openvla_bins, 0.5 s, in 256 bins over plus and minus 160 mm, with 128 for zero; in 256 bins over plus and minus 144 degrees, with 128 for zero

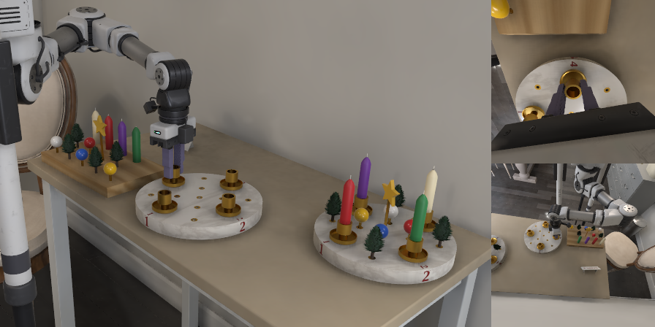R -166 16 1323, -4 93 36, 51 -29 81, 28. Base. Camera 575, 5 -93 -37

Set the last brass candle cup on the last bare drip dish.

128 128 128 128 128 128 99 128 128 128
